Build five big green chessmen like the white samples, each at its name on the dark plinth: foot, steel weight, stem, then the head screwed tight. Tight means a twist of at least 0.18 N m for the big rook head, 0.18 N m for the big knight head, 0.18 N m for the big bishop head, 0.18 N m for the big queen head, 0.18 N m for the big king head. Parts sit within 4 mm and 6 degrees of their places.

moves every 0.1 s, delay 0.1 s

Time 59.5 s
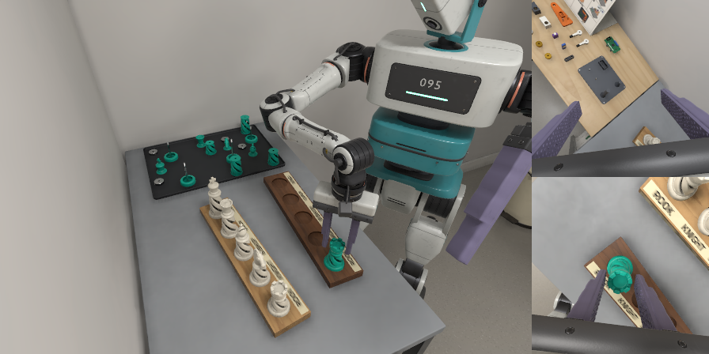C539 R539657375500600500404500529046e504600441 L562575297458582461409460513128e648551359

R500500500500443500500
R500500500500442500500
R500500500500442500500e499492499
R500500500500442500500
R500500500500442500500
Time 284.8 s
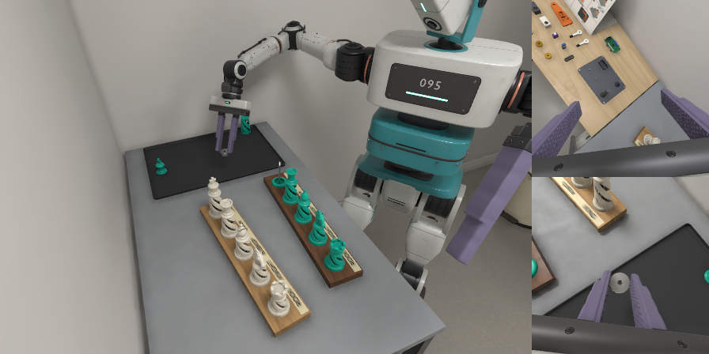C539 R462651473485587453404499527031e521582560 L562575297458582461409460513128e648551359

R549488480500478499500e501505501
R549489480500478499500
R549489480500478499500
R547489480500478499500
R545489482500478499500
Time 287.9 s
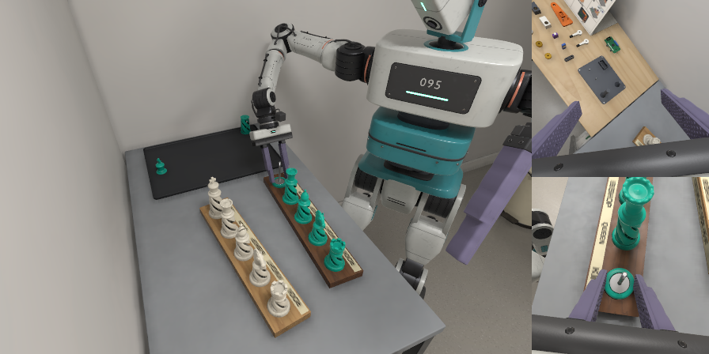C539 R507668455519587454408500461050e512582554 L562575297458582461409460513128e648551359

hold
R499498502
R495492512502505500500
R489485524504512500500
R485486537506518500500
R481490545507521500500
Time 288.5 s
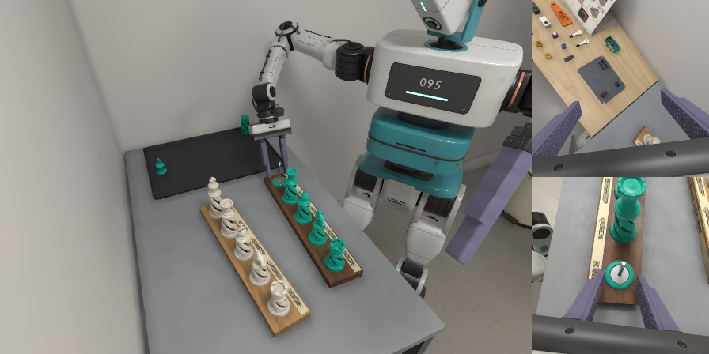C539 R505666459517588455406501466050e518581558 L562575297458582461409460513128e648551359

R480492547508522500500e538489517
R480492548508523499500e536492513
R480491548508523500500e531490508
R481491548508522500500e528488506
R481491548508522500500e524487504
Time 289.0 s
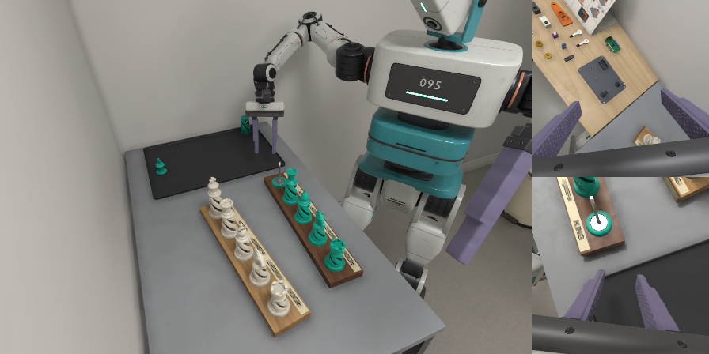C539 R493660487498594465401502512050e539575567 L562575297458582461409460513128e648551359

R482492549508523499500e518489501
R483492549508523497500
R484491548506522495500
R485491548506522494500
R485491548506523494500
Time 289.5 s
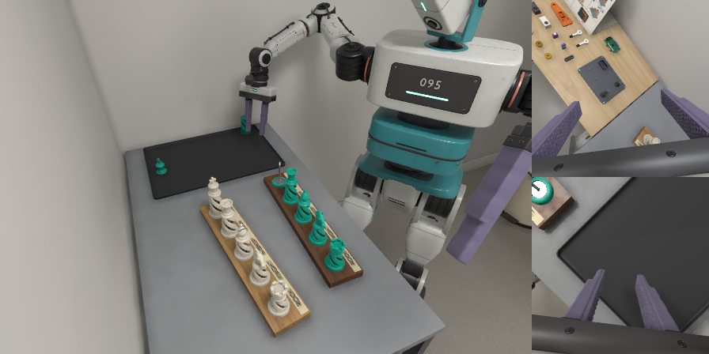C539 R483655513491598481415502553050e548568568 L562575297458582461409460513128e648551359

R486491548506523495500
R486491548506522495500
R487491546506522495500e492494497
R488493542506521495500
R491503532505516496500
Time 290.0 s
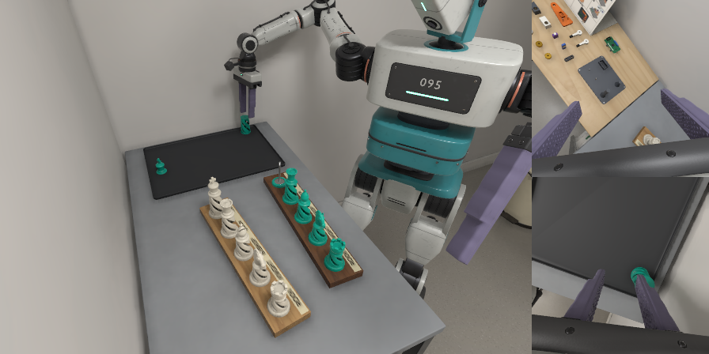C539 R475649540496600495446502584050e546563566 L562575297458582461409460513128e648551359

R494511521503509498500
R497510510502504499500
hold
R500500500
hold
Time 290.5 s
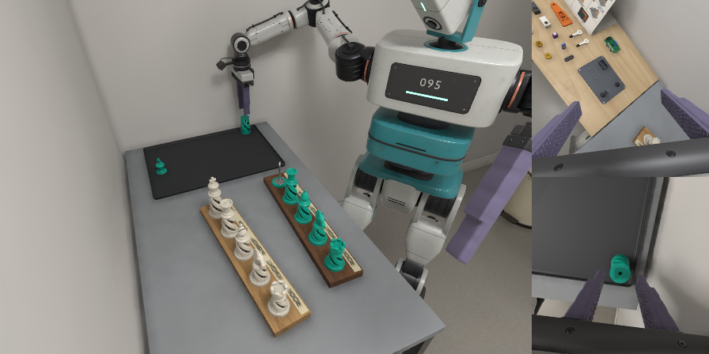C539 R472652550500600500461500592050e542562565 L562575297458582461409460513128e648551359

R500502500
R500511500
R500521500
R500523500
R500519500
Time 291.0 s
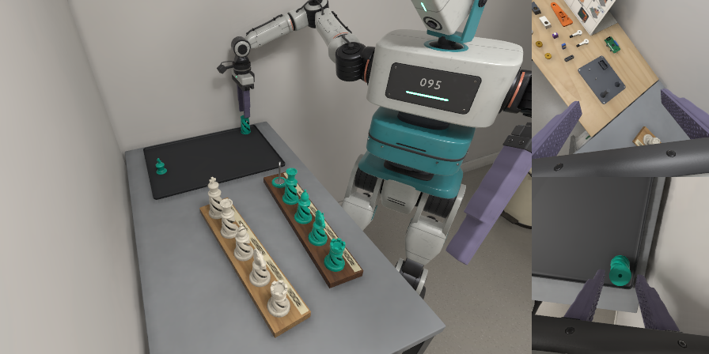C539 R472657550500600500460500592050e541564565 L562575297458582461409460513128e648551359

R500510500
hold
R500500500
hold
R500500500499500500460
R500500500499500500460
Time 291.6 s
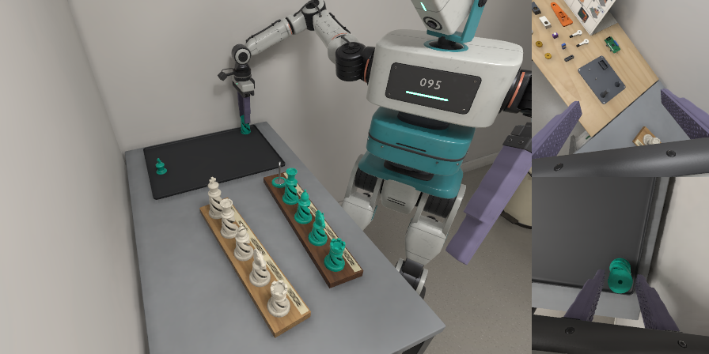C539 R472662550500600500460500592050e539565565 L562575297458582461409460513128e648551359

R500500500500500500460
R500500500500500500460
R500500500500500500490
R500500500500500500490
R501498498500500500490
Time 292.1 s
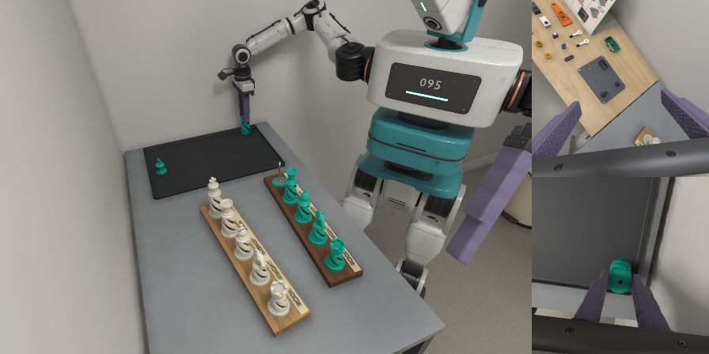C539 R472662550500600500460500592036e540566566 L562575297458582461409460513128e648551359

R505490485500499500500
R510481472
R513479462500498500500
R515482456500497500500
R516485455500497499500e498494498
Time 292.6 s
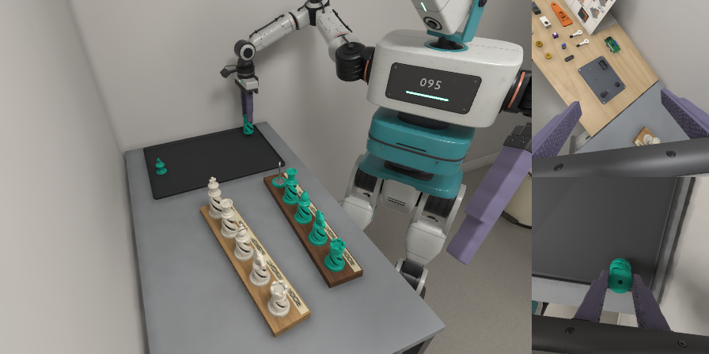C539 R477654536499600500458499591036e542561565 L562575297458582461409460513128e648551359

R516486455499498499500e494497497
R516486454499498499500e492497497
R516485454499497500500
R516485454499497500500
R516485455499498499500
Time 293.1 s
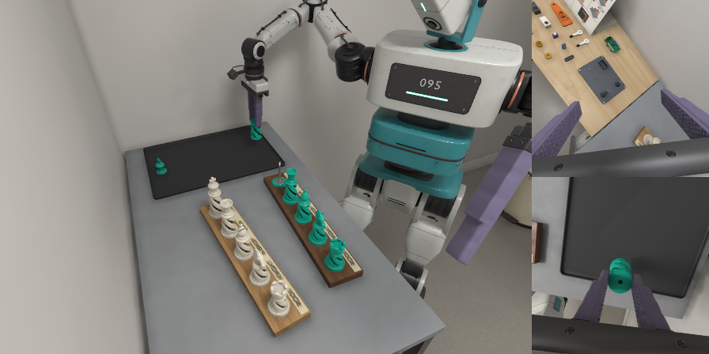C539 R486646511499600501454499589036e538558563 L562575297458582461409460513128e648551359

R515485455499498499500
R516486455499497499500
R516486454e466510487
R516485454500498500500
R516485455500497500500
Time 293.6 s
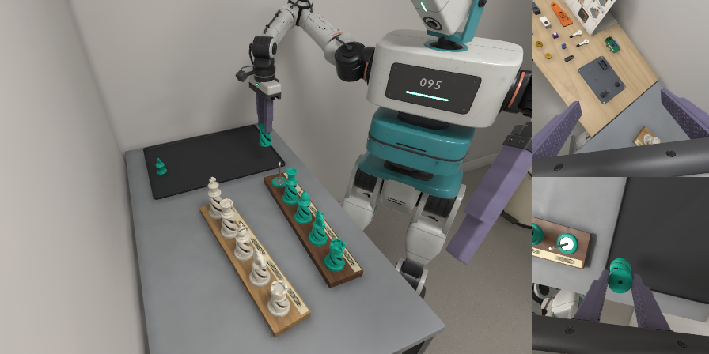C539 R495638486500600500450500587036e524560557 L562575297458582461409460513128e648551359

R516486455499497499500
R516486454499498499500
R516488456499498500500
R513497464499498500500
R509506473
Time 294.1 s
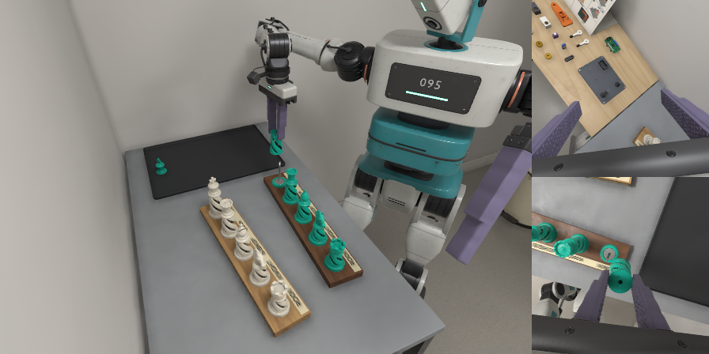C539 R504630462499600500446500584036e498574538 L562575297458582461409460513128e648551359

R505507485500499500500
hold
hold
hold
R500504500
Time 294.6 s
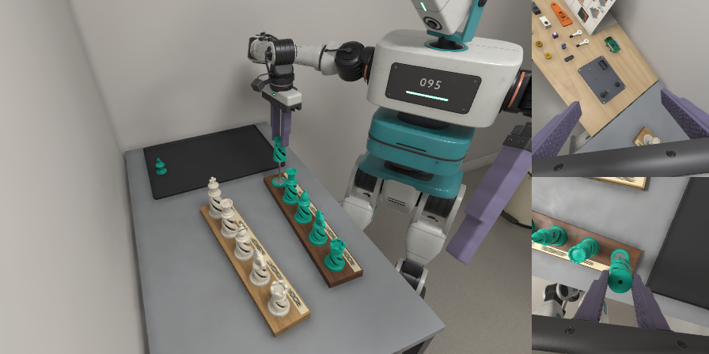C539 R506632457499600500445500584036e491584528 L562575297458582461409460513128e648551359

R500508500
R500510500
R500511500
R500518500
R500527500
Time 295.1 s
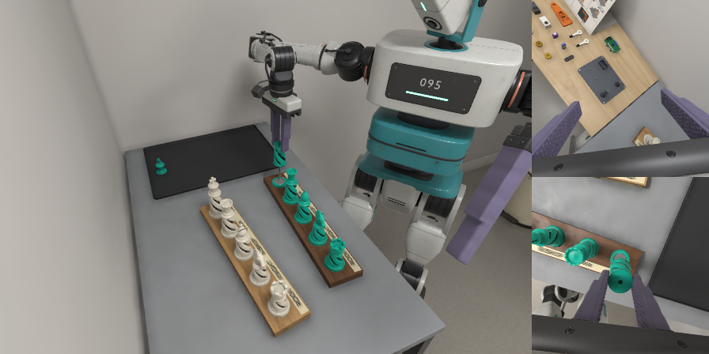C539 R506638457500600500445500584036e492583529 L562575297458582461409460513128e648551359

R500532500
R500532500
R500527500
R500520500
R500511500
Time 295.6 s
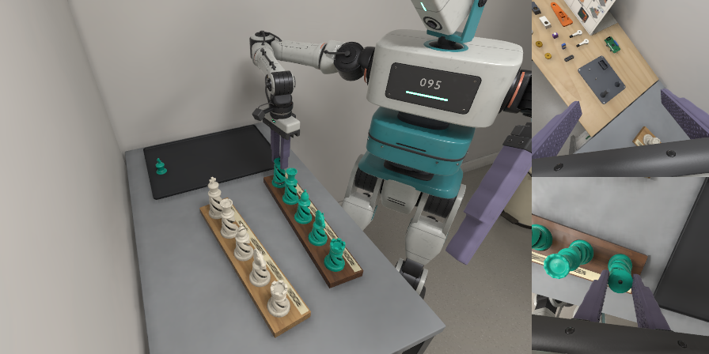C539 R506654457500600500445500584036e493583531 L562575297458582461409460513128e648551359

hold
hold
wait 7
Re500499500
Re500499500
Re500500500
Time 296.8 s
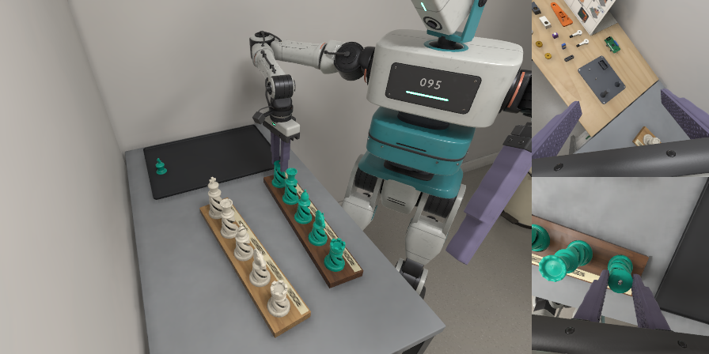C539 R506655457500600500445500584036e493583531 L562575297458582461409460513128e648551359

Re501499501
Re501499500
Re500500500
Re500501500
Re500501500
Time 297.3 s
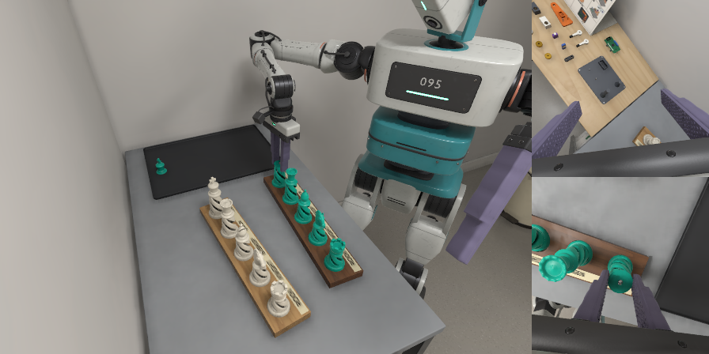C539 R506655457500600500445500584036e493583531 L562575297458582461409460513128e648551359

Re500500500
Re500500500
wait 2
R500501500500500499514
R500501500500500499510
hold
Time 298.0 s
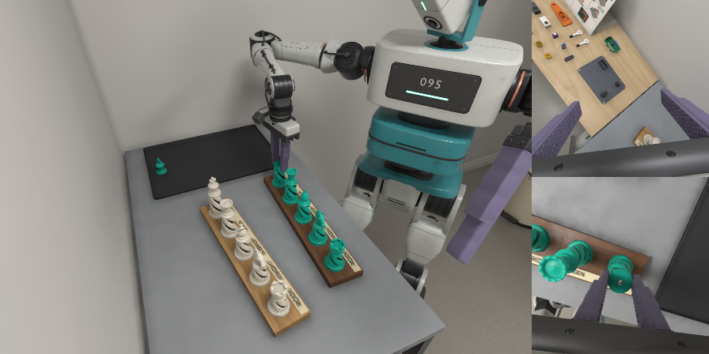C539 R506655457500600500445500584036e493583531 L562575297458582461409460513128e648551359

hold
R500500500
R498487500
R495469501
R482469504499500502500
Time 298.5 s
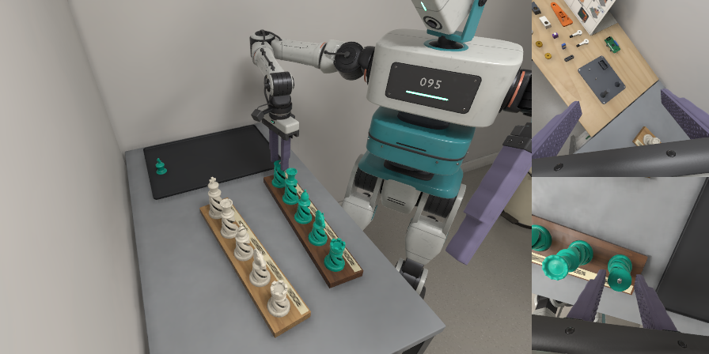C539 R506651457500600500445500584046e493582531 L562575297458582461409460513128e648551359

R465481508498500504500
R454493510498500504500
R450501511498500504500
R448504512497500505500
R447505512497500505500
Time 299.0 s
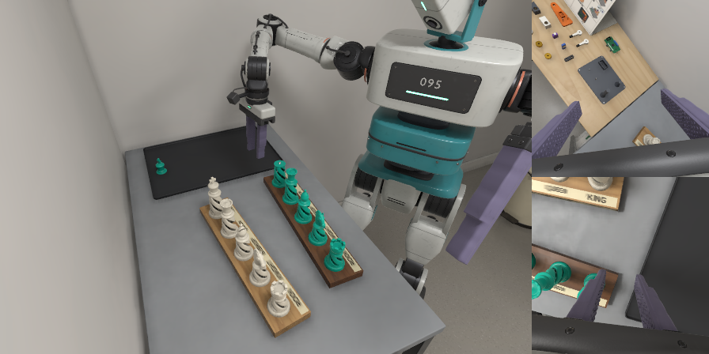C539 R484645461494600496445500583046e498571538 L562575297458582461409460513128e648551359

R448505512497500505500
R448505511497500505500
R448505511497500506500
R448505511497500506500
R449505511497501505500
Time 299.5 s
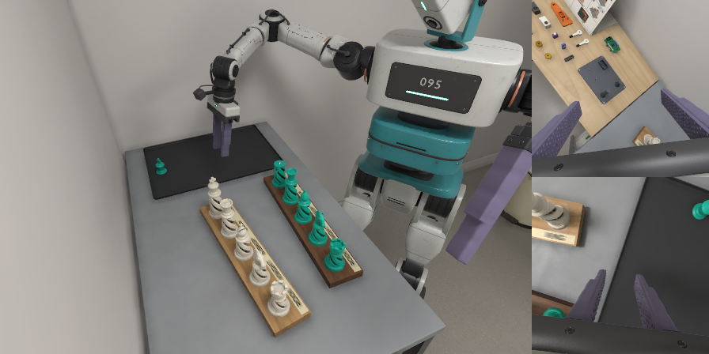C539 R455647468485598490445500583046e500568540 L562575297458582461409460513128e648551359

R448505511497501505500
R448506511497500506500
R449506511497500506500
R449505511498500505500
R448504510498500505500
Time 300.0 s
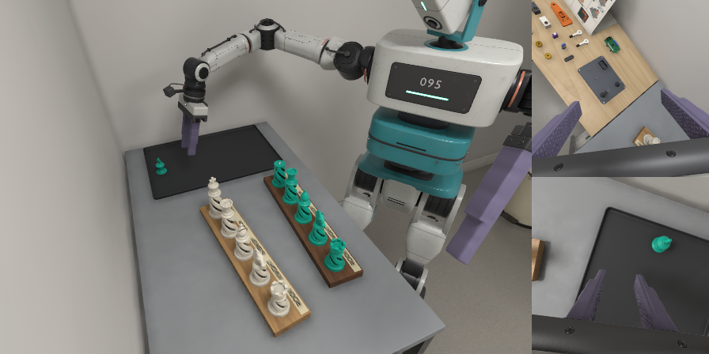C539 R426650474477596484445501584046e497574536 L562575297458582461409460513128e648551359

R447505510497500506500
R448505510497500506500
R459511508498501505500
R473520505499501503500
R485516502
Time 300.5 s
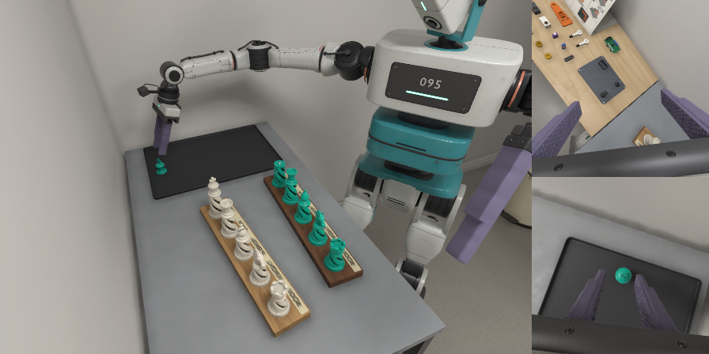C539 R401655479470593480445501584046e490589525 L562575297458582461409460513128e648551359

R494507499
R499501499500500501500
hold
hold
R500510499
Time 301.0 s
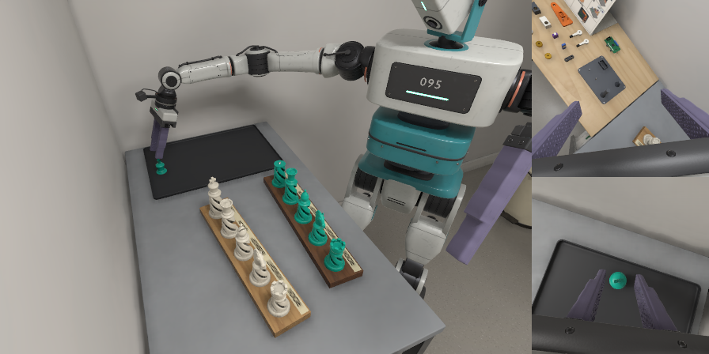C539 R398658479469593479445500583046e489592522 L562575297458582461409460513128e648551359

R500520499
R501525500
R500525500
R500522499
R500516500
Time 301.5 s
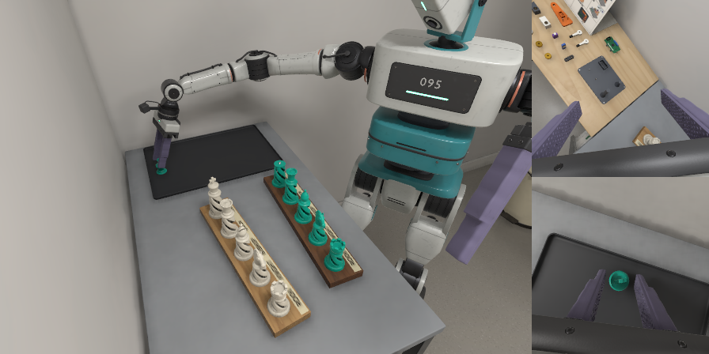C539 R399669479469593479445500583046e489596521 L562575297458582461409460513128e648551359

R500508500
hold
R500500500
hold
hold
Re500493501
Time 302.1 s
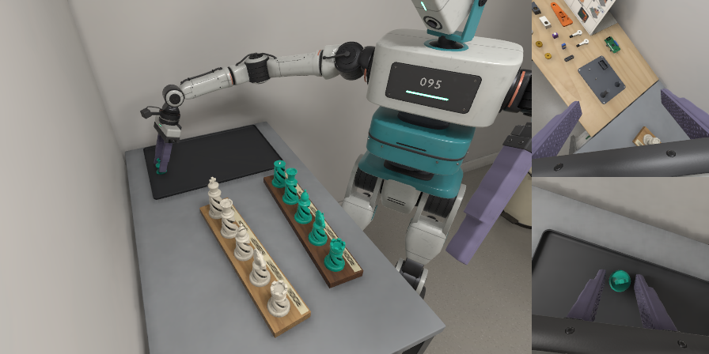C539 R399672479469593479445500584046e489597520 L562575297458582461409460513128e648551359

hold
Re499491500
hold
Re498492499
hold
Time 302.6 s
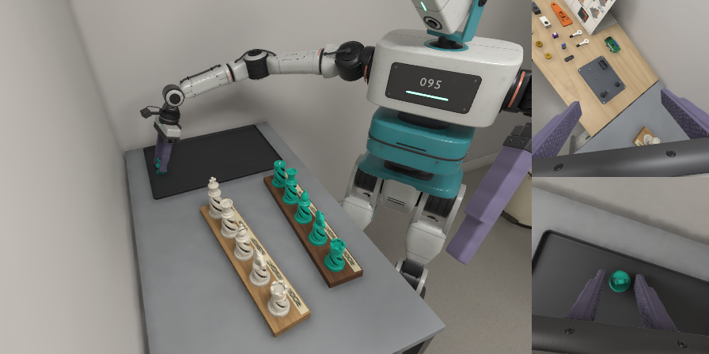C539 R399672479469593479445500584046e488594520 L562575297458582461409460513128e648551359

Re500493500
hold
Re499493499
hold
Re499493499
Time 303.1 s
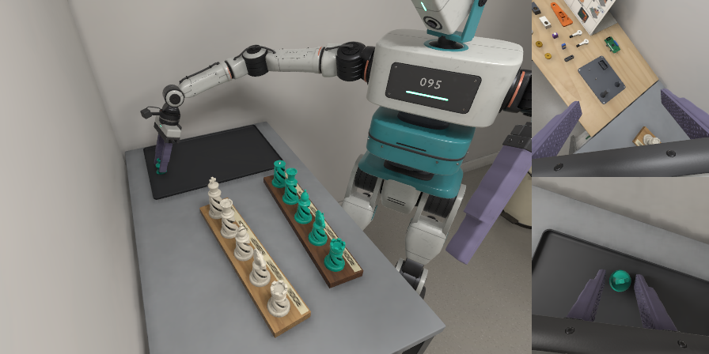C539 R399672479469593479445500584046e488590519 L562575297458582461409460513128e648551359

hold
Re498493498
hold
Re498494498
hold
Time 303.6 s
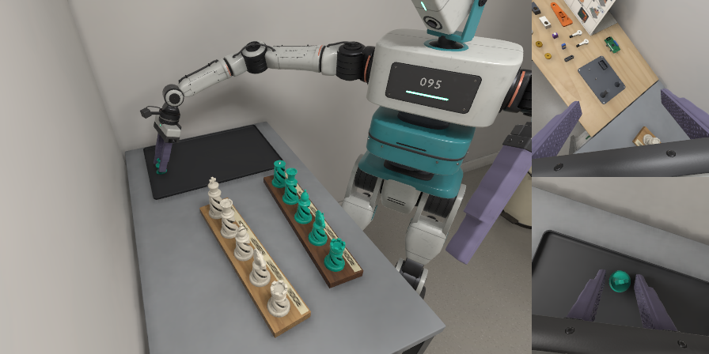C539 R399672479469593479445500584046e487587518 L562575297458582461409460513128e648551359

Re498494498
hold
Re500494498
hold
hold
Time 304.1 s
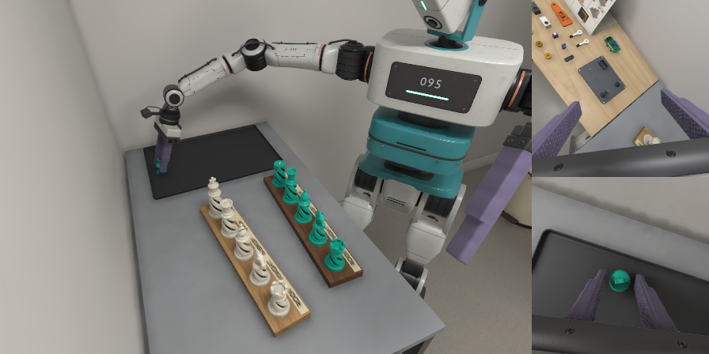C539 R399672479469593479445500584046e487584517 L562575297458582461409460513128e648551359

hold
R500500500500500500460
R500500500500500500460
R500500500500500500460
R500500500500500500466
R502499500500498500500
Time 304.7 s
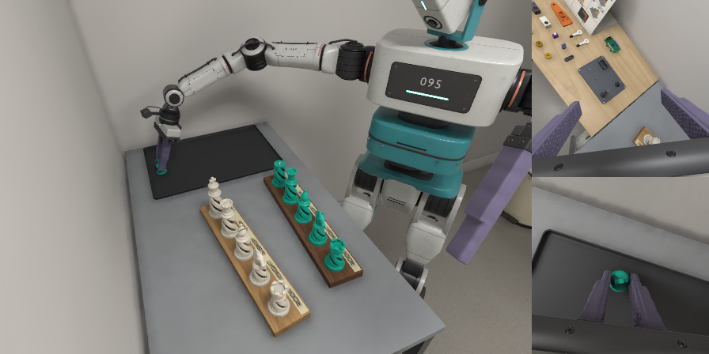C539 R399672479469593479445500583029e486584517 L562575297458582461409460513128e648551359

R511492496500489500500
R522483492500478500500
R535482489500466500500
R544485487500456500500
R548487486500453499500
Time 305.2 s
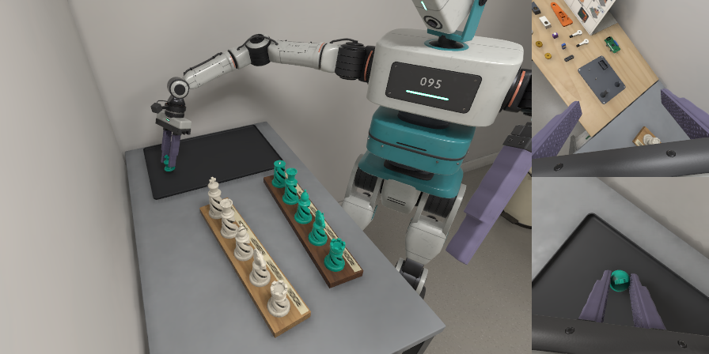C539 R410666476479593469416499555030e490584526 L562575297458582461409460513128e648551359

R549488486500453499500
R550488487500452499500
R550487488500452499500
R550487489500452499500
R549487490500452499500
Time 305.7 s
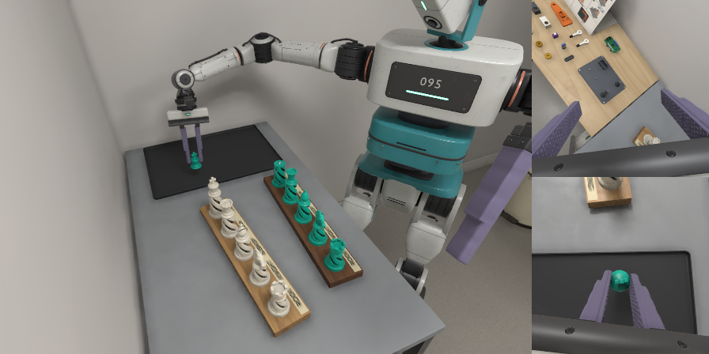C539 R437658469511593465405499468028e493584532 L562575297458582461409460513128e648551359

R549488491500452499500
R549488492501453499500
R547487492501453499500
R546487493501452499500
R546488493500453498500
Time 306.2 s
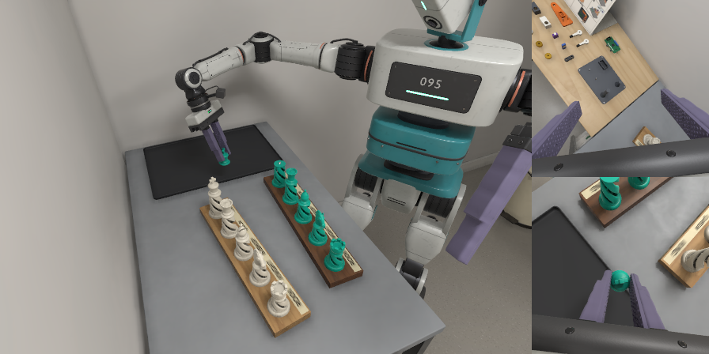C539 R464651465534593488467499406028e492583529 L562575297458582461409460513128e648551359

R544488493500453499500
R543487493501453499500e493492484 Le499500500
R542487493501453499500e492490481
R541486493500454499500e493490481
R541487493500454499500
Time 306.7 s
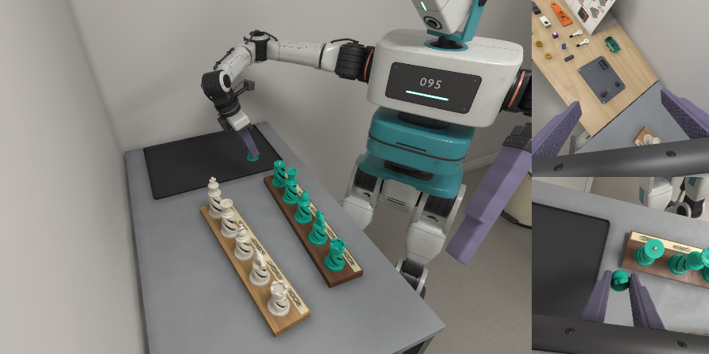C539 R485645462532593518547500412028e488580521 L562575297458582461409460513128e648551359

R538488492500453499500
R534491492501455499500
R526500493500469499500
R518509496500484499500
R509509498500494499500
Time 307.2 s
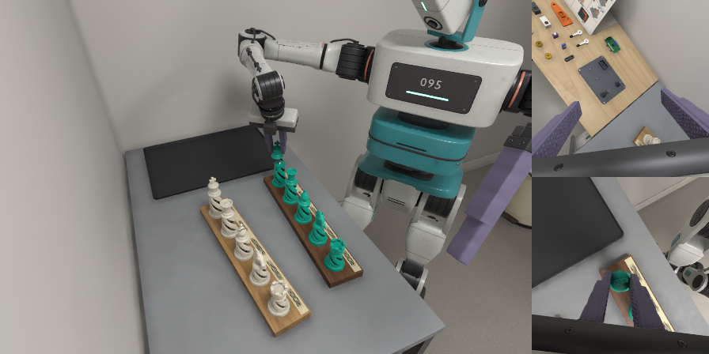C539 R505641458508593536597501476028e485575508 L562575297458582461409460513128e648551359

hold
hold
hold
R499505499
R499510499
R500510499
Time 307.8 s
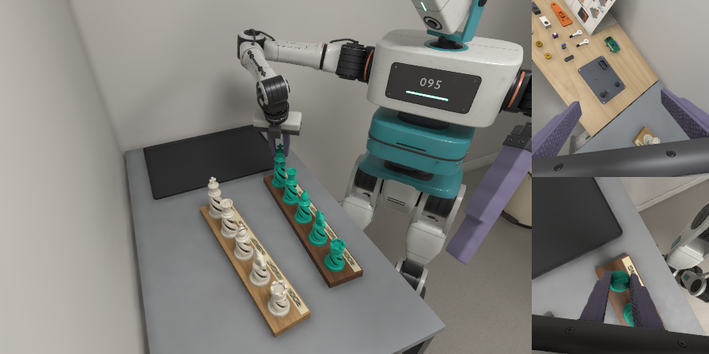C539 R507643458508593537598500479028e484576506 L562575297458582461409460513128e648551359

R500508499
R500506500499506500500e501499503
R500504500499514500500
R501504500499523500500
R501504500500530500500
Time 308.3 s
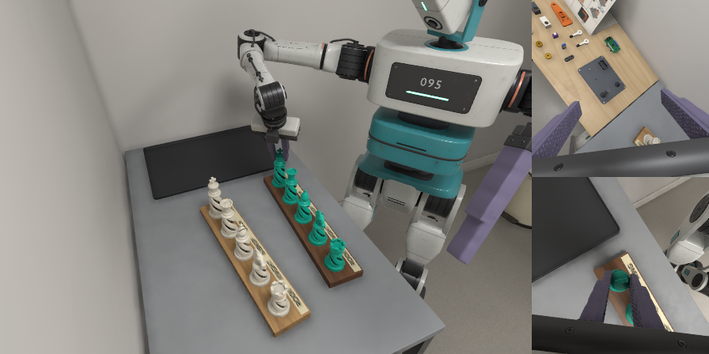C539 R507647458511593536595500469028e484576507 L562575297458582461409460513128e648551359

R501504499500533500500
R501504499499533500500
R501504499499533500500
R501504499500533500500
R501504499500533500500
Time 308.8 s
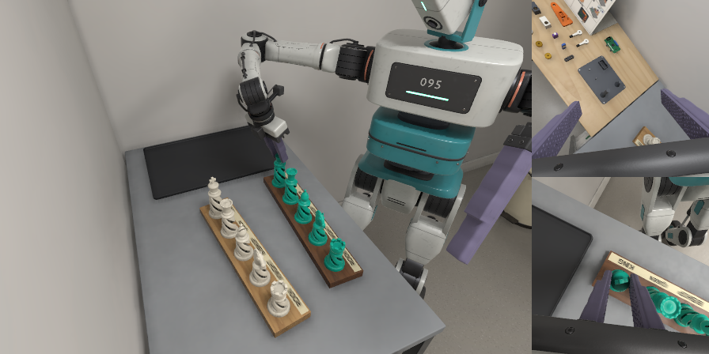C539 R507647457529593523562500421028e487579517 L562575297458582461409460513128e648551359

R501504499499533500500
R501504499499533500500
R500504498500533500500
R500504498500533500500
R500504499500533500500
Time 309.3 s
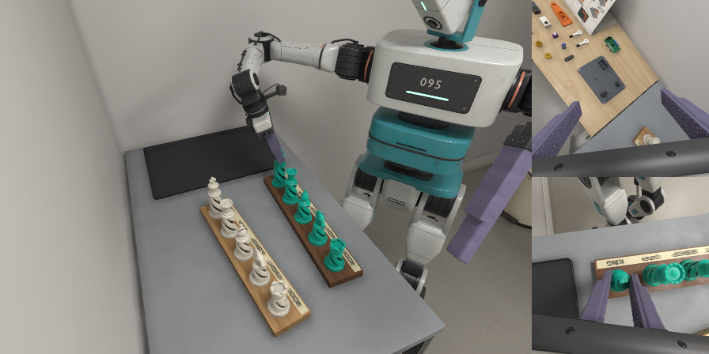C539 R507647457537593502505500400028e492583530 L562575297458582461409460513128e648551359

R500504499500533500500e519511524
R500504498500533500500e519513525
R500504498500533500500
R499504499500533500500
R499504499500533500500
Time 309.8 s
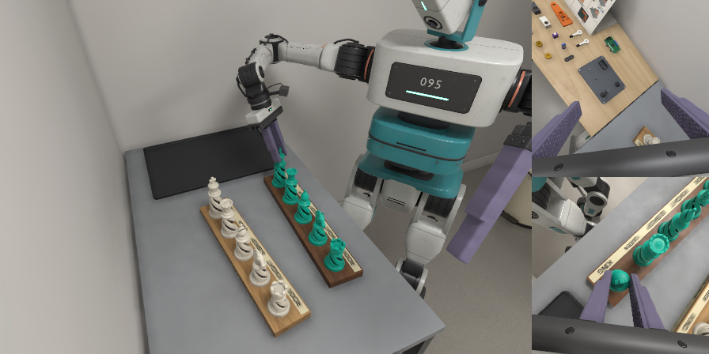C539 R507647456531593480446500416028e501589543 L562575297458582461409460513128e648551359

R499504499500532500500
R499504499500532500500e518508514
R499503499500532500500e517508513
R499502499500526500500
R499500499500518499500
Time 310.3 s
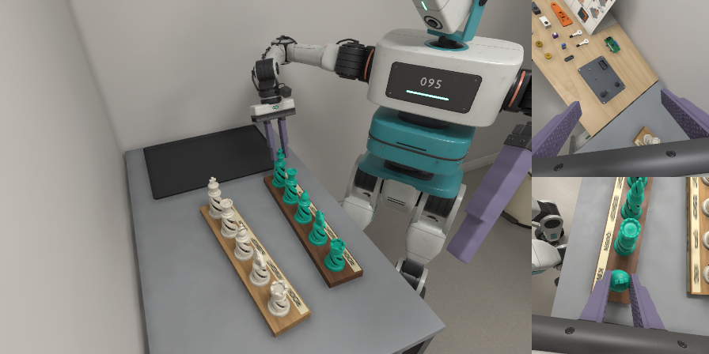C539 R507647456513593465407499462028e512593552 L562575297458582461409460513128e648551359

R499500499500510499500
R499500500499504500500
hold
hold
R500500499500500500515
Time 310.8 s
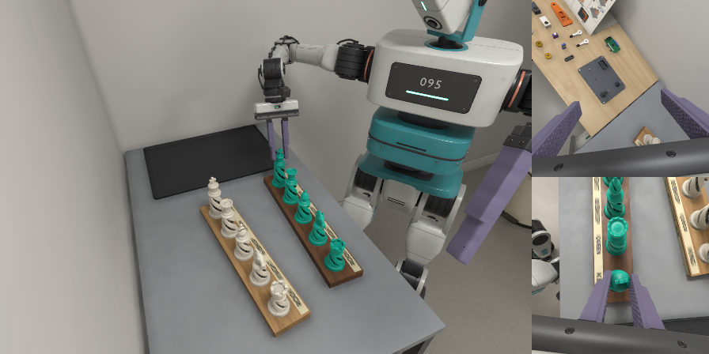C539 R506647456508593463402500479028e514593554 L562575297458582461409460513128e648551359

R500500499500500500511
hold
hold
hold
hold
hold
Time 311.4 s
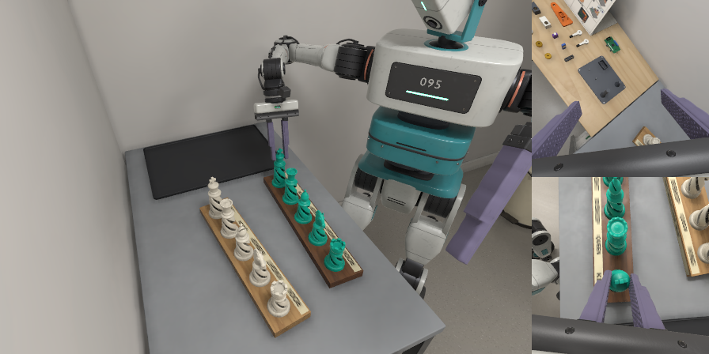C539 R506647456508593463402500479028e513593554 L562575297458582461409460513128e648551359

hold
R500500501501497501500
R501502501504483504500
R502504501507468508500
R501504501509461510500e472489476
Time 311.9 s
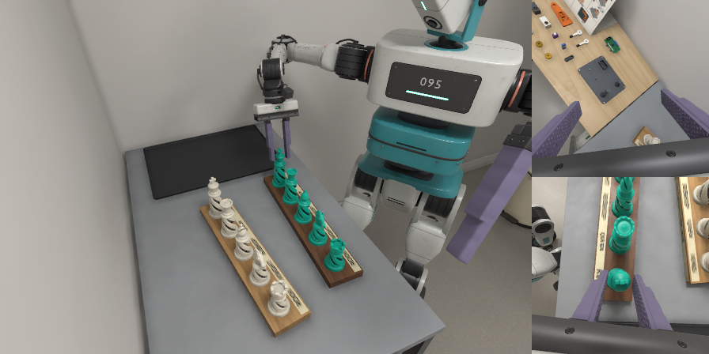C539 R507647456510594468408497462039e511592552 L562575297458582461409460513128e648551359

R500504501510460510500e471491472
R500504501510460510500
R499503501509461510500
R499503501509461510500
R499503501508459509500
